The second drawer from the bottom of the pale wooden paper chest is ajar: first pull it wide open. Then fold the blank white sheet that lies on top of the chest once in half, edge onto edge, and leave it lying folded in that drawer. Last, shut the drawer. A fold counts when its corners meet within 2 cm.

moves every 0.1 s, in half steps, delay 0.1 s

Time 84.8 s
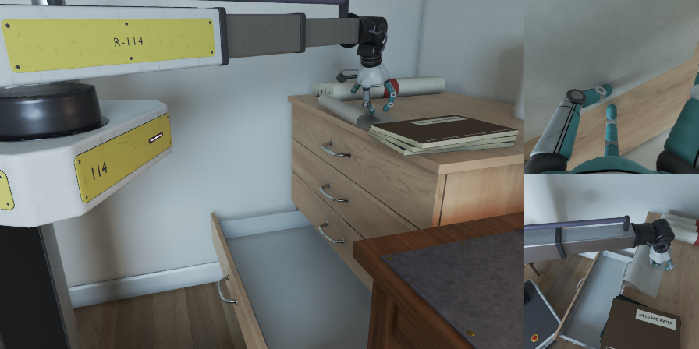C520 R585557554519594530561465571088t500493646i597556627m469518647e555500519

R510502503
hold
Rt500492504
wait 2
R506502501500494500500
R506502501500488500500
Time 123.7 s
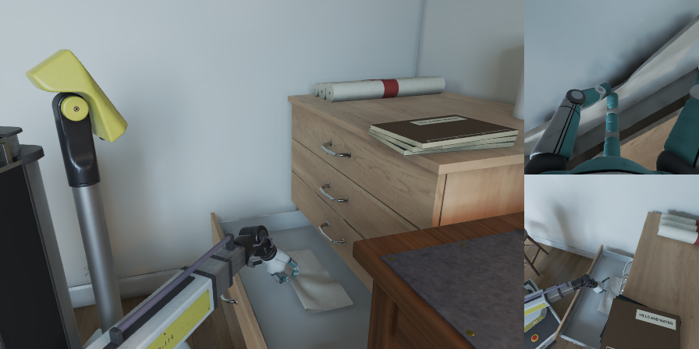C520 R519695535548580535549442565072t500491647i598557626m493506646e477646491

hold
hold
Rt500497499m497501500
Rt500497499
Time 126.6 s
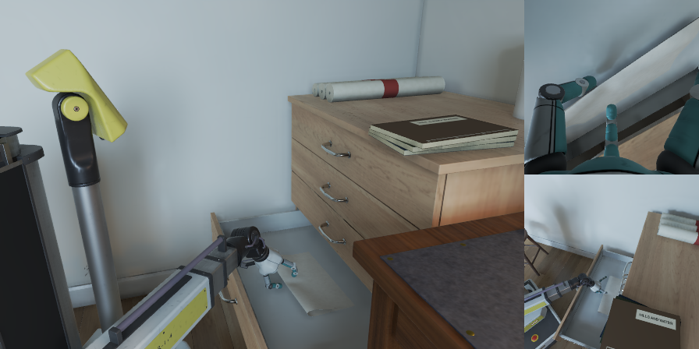C520 R513695533548580535549442565105t500466646i598557626m470517646e472645489

R500458500e497460500
R500446500e496454498
R500436500e494452495
R500440500e495452496
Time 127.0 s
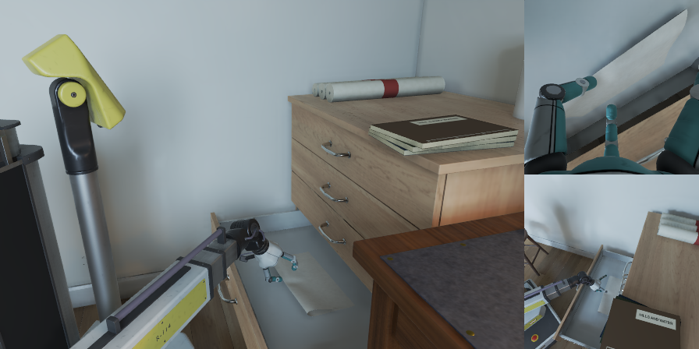C520 R513687533549580535549441564105t500467646i598557626m470517646e472638489

R500442500e496452498
R500444500e497452500
R500444500e499452498
R500444500e499452498
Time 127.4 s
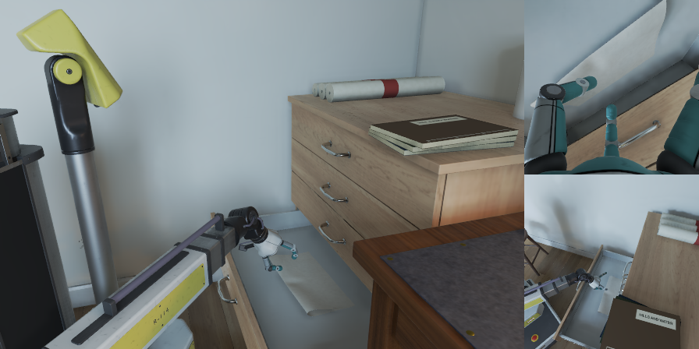C520 R513678533550579536548440564105t500467646i598557626m470517646e471628489

R500444500e499452498
R500444500e499452498
R500444500e499452498
R500446500e499452498
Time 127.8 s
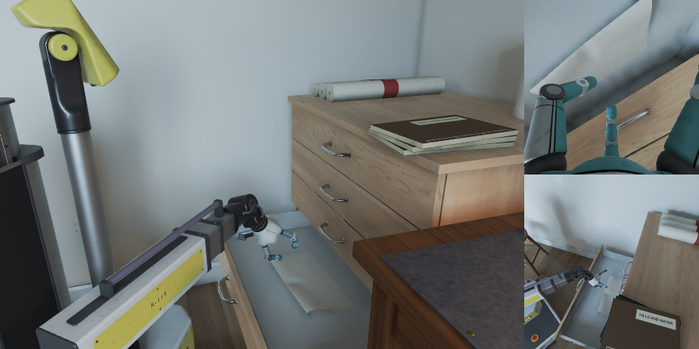C520 R513666533550579536548440564105t500467646i598557626m470517646e471618489

R500452500e501452502
R500464500e505460504
hold
R500496500
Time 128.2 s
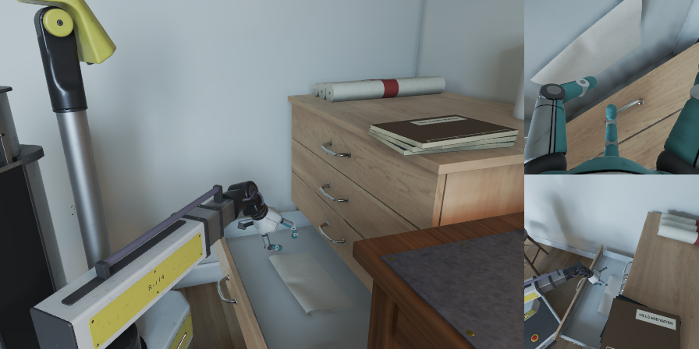C520 R513658533549580536549441564105t500467646i598557626m470517646e472608489

hold
hold
hold
R481498504502506499500t500503500i471483520m502499500
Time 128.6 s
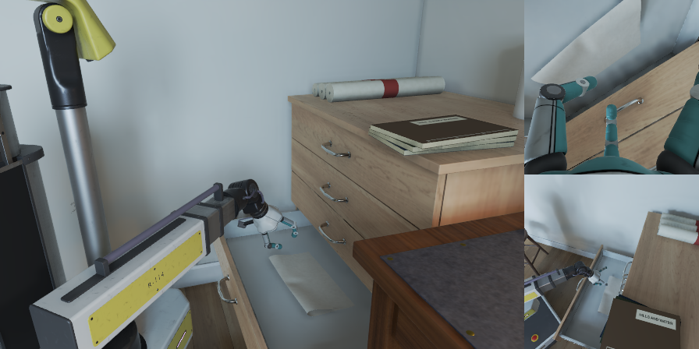C520 R513657533548580535549442565105t500467646i598557626m470517646e472608489

R460498509503510500500t500506500i468481520m505497500
R436498513503516500500t500509500i469482516m508496500
R423498515506520501500t500511500i481489505m509495500
R411496519506522501500t500511500i487493501m509495500
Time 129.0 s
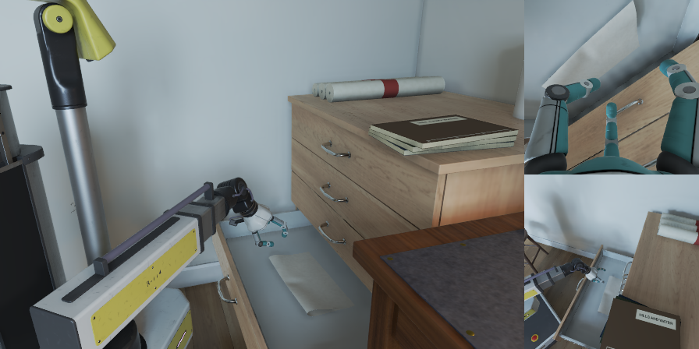C520 R504657535551580533554441559072t500474646i567538646m475515646e465608491

R406496519507522500500t500511500i489494500m509494500
R404496521507524500500t500505500i490494500m510494500
R404496521507524500500t500504500i490494500m504498500
R404496521507524500500i490494500m504498500
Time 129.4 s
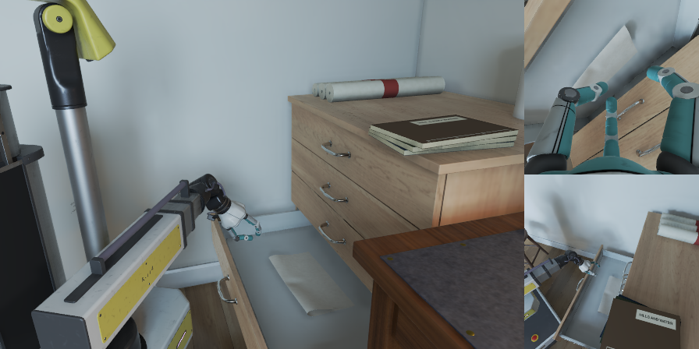C520 R485656539556578528563438547047t500485646i553531646m485508646e447608497

R404494521507524500500i489494500m503499500
R411494519507522500500i489494500
R443496513504514499500i489494500m502499500
Ri490494500
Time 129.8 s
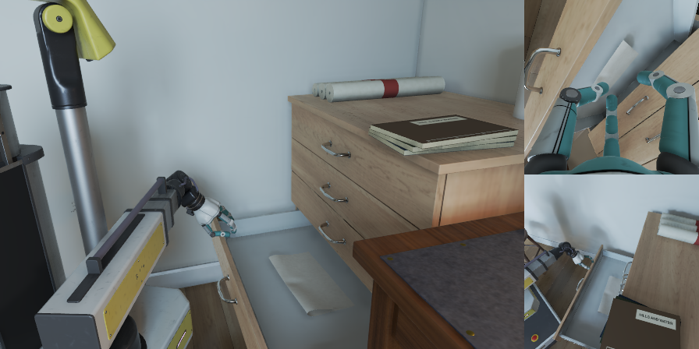C520 R467654543561576522569436533034t500487646i541524646m488507646e430608503

R498502501i490494500
Ri490494500
Ri490494500
Ri490494500
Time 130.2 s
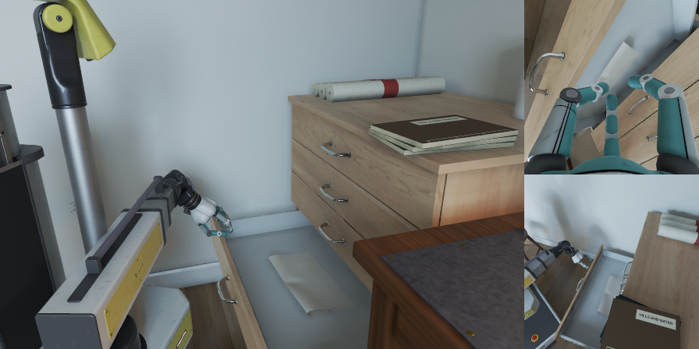C520 R466654543561576522569436532025t500487646i530517646m489507646e427607505

Ri490494500
Ri490494500
Ri490494500
Rt500502499i499499499m502498499
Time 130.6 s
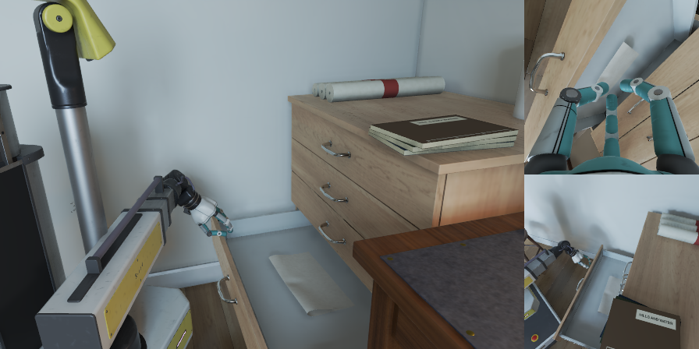C520 R466655543561577522569436532017t500487647i520511646m489507646e427607505

R499502498503500500500t500501500i500499500m500499500
R494504499508498504500t500500501i499499500
R488506501514498510500t500499501i497498501m499501501
R482506503519498516500i496498500
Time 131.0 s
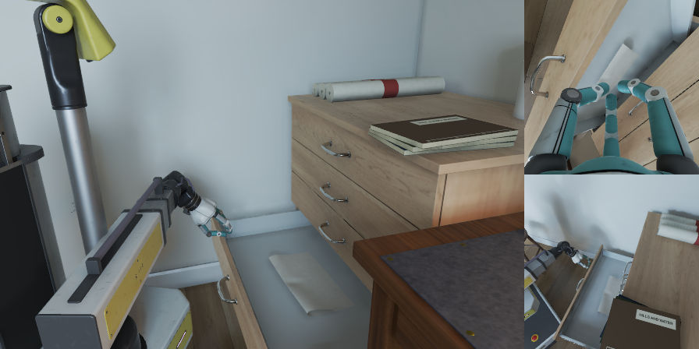C520 R465655543559577525570436531013t500487647i516509646m489506646e427608503

R481506504521496519500t500501499i499500499m501500499
R478504503524496520500t500500499i497499500m500501500
R478502503524496520500m499500500
R476500504525496522500t500499500m499500500
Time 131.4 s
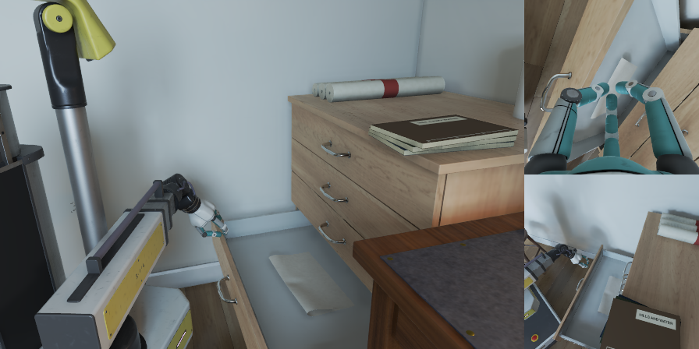C520 R461656544550579536577441524011t500488646i513508646m489506646e429607497

R478498503525496522500
R477494502525494522500
R478492503524494520500
R481490504520496518500
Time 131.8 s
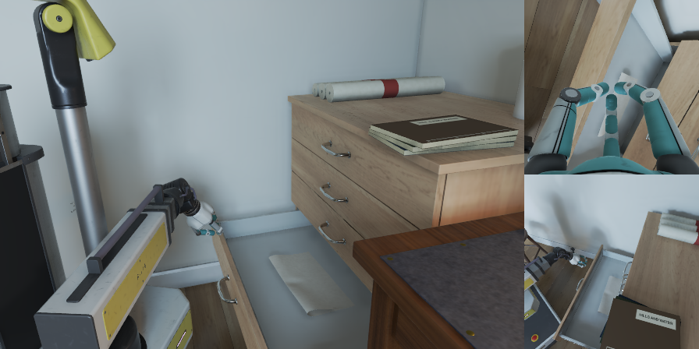C520 R456656545536578551585450517011t500487646i512507647m489506646e431608489

R485490503516498516500
R488490501512498511500
R493494500507498507500
hold
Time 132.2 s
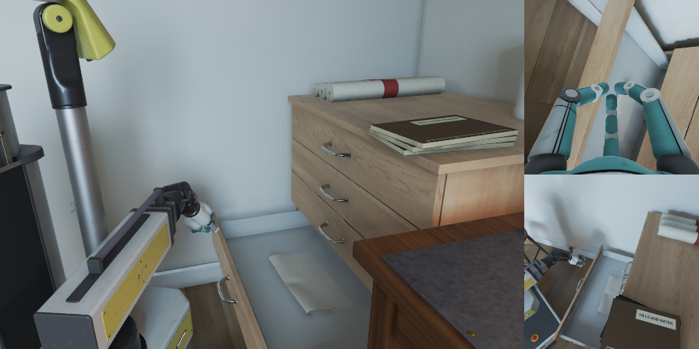C520 R452653546526575561590458513011t500487646i511507647m489506646e433608484

R500500500501500502500
hold
R500500500
hold
R500506500e500508500
R500518500e499520498
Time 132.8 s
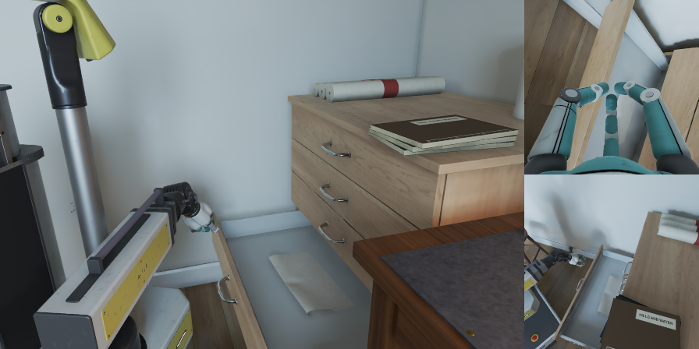C520 R452653546525574562590459513011t500487646i511507647m489506646e433608483

R500536500e500534500
R500550500e501544502
R500560500e502548506
R500558500e501548504
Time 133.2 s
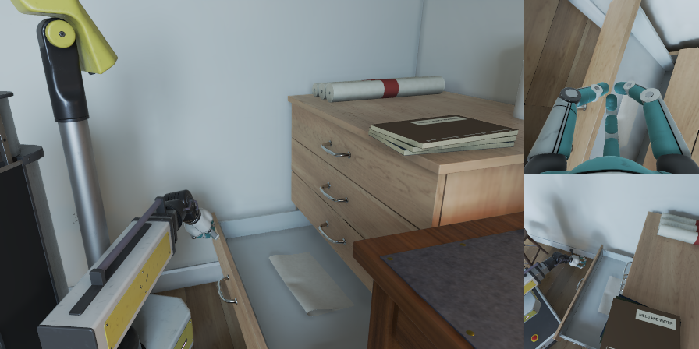C520 R452661546525575561590459513011t500487646i511507647m489506646e433614483

R500556500e501548502
R500554500e500548500
R500554500e500548500
R500554500e500548500
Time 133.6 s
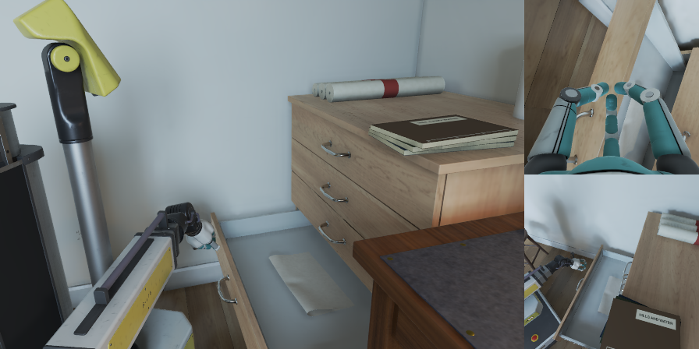C520 R452670546525576561590459513011t500487646i511507647m489506646e433624484

R500554500e500548500
R500552500e500548500
R500544500e498548494
R500530500e498536494
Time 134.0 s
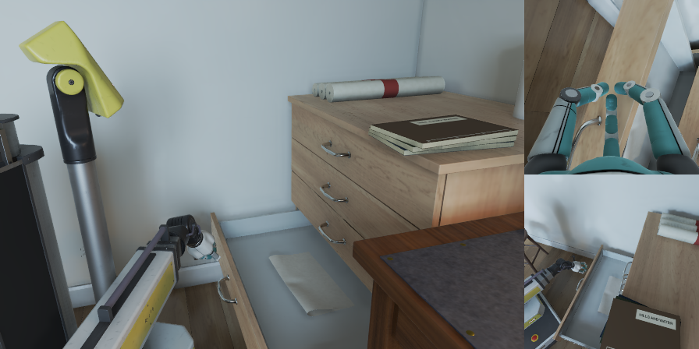C520 R452681546525575561590459513011t500487646i511507647m489506646e433634484

hold
hold
hold
hold
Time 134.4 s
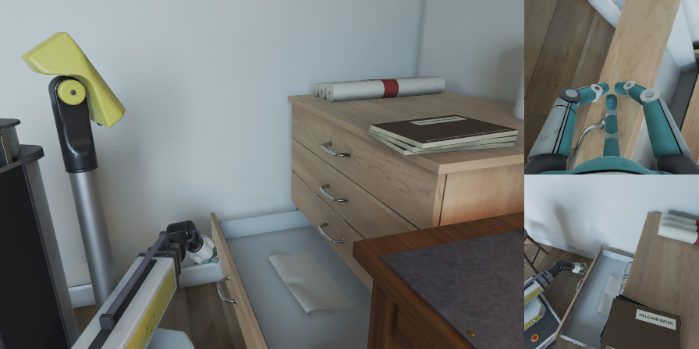C520 R452684546526574562590458513011t500487646i511507647m489506646e433638483

R511500502
R521500505
R529500509
R531500510
R536500509
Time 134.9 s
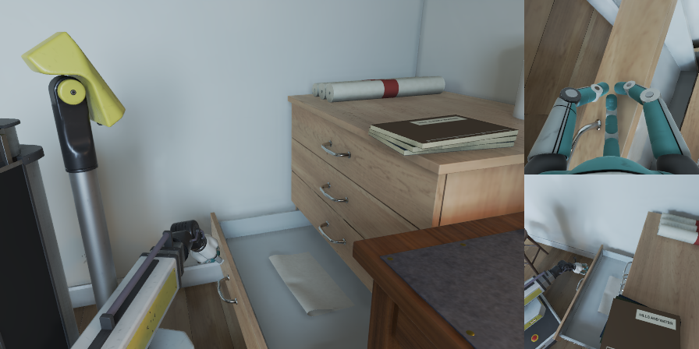C520 R455684547525574562590459513011t500487646i511507647m489506646e436638484

R540500511500500497500m499503501
R550500516498502494500m497506503
R558500520495504489500m496508504
R568500523492504486500m495509504
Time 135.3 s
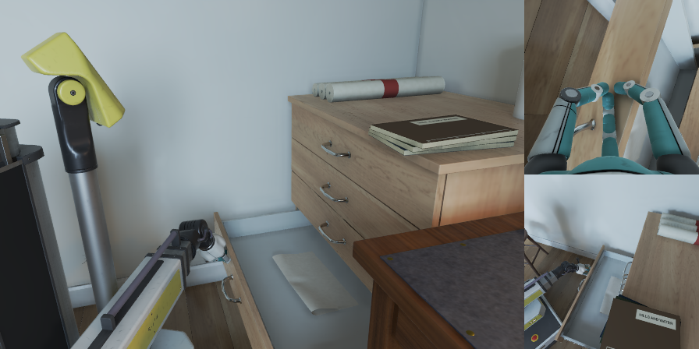C520 R461684548526574562590458512008t500487646i512506647m491499644e441638487

R576498525492506486500m495510504
R587498527491506484500m495511504
R596498528487508482500m495512504
R601498529485508481500m496513503
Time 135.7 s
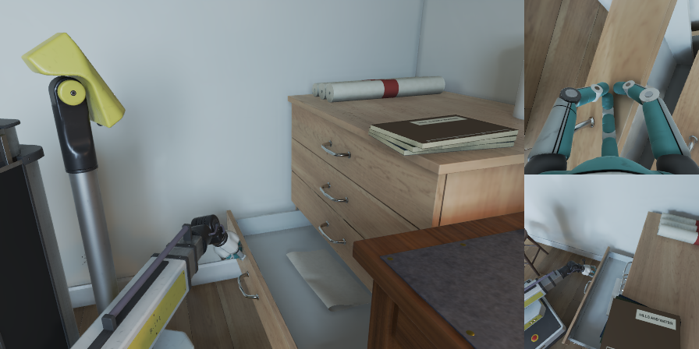C520 R474684553535574557586451511009t500487646i511505646m489499645e448638495

R602498531485508481500i500503500m496514503
R605498531486508483500m497514503
R605500531484508484500m498514502
R605498531481508484500i501502501m499515503
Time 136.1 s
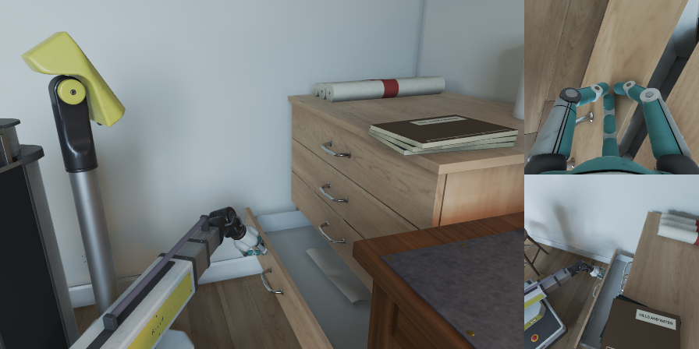C520 R496684559548575546580442511011t500487646i511506646m487503646e459638507

R603496533481508484500m499515502
R602496531482508485500m499515503
R599498530482506488500
R593498528482506488500i500499500
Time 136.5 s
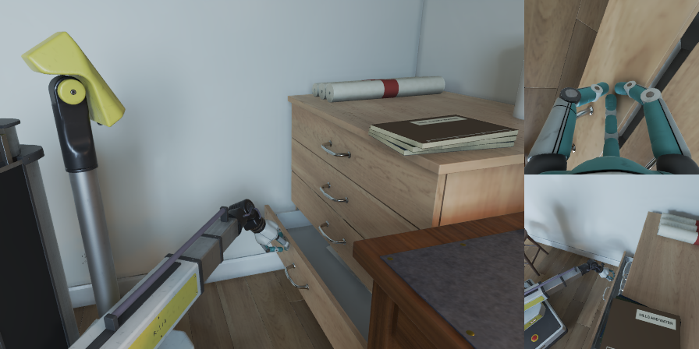C520 R516684564557575534575436514011t500487646i512508647m488506646e472638520

R584498526483506490500
R571498521487506492500
R559498517488504494500
R541498513492504496500m497508502
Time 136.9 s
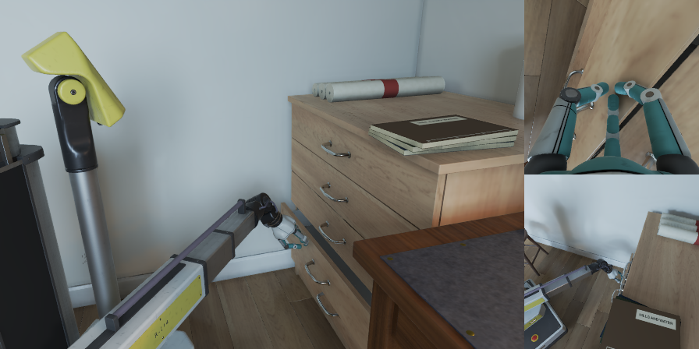C520 R533684569562575523573434519012t500487646i512507647m489510647e484638532

R529498509493502497500
R518498505
R508498501499500498500m497506501
Rm498505501
